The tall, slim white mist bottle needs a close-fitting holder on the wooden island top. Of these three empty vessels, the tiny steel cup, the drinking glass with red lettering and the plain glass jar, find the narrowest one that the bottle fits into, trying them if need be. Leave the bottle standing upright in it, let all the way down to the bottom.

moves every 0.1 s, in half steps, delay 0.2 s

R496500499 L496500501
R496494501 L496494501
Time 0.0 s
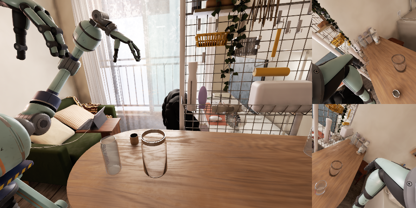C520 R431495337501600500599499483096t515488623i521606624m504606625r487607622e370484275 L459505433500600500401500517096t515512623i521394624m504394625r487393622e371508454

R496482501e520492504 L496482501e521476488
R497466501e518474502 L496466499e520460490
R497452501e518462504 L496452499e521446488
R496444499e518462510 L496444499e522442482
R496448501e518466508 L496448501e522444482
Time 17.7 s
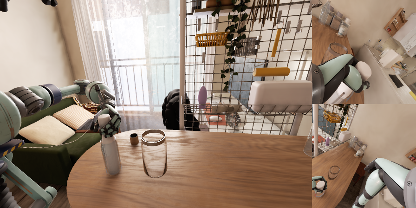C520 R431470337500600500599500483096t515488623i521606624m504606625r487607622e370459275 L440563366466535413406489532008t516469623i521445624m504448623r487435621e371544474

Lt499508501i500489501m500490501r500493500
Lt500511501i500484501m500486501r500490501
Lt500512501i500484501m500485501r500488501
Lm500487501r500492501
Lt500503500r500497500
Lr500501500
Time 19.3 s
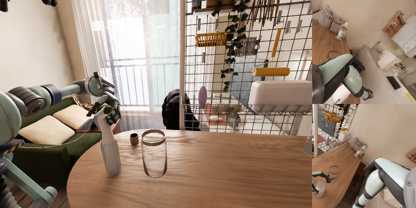C520 R431470337500600500599500483096t515488623i521606624m504606625r487607622e370459275 L442544370466535413406489532073t515497624i521409626m504409625r487408622e371543474

L513458550
L509472538
L502486520
hold
L496498501
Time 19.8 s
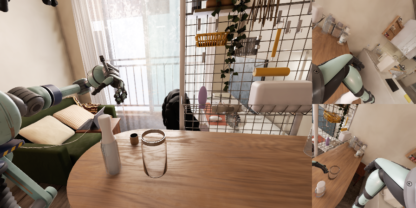C520 R431470337500600500599500483096t515488623i521606624m504606625r487607622e370459275 L446532383466535413406489532085t515503624i521403626m504404625r487403622e371543474

hold
hold
hold
hold
hold
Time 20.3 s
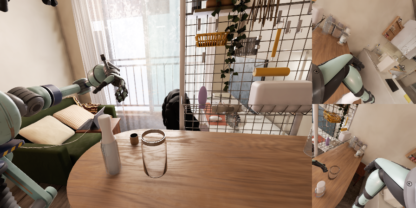C520 R431470337500600500599500483096t515488623i521606624m504606625r487607622e370459275 L446532383466535413406489532085t515503624i521403626m504403625r487403622e371543474

hold
L494498500
hold
hold
hold
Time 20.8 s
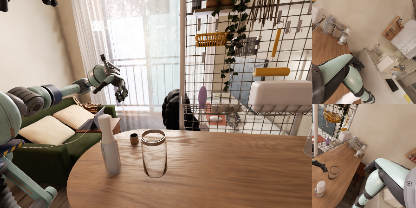C520 R431470337500600500599500483096t515488623i521606624m504606625r487607622e370459275 L446532383466535413406489532085t515503624i521403626m504403625r487403622e371543474

done
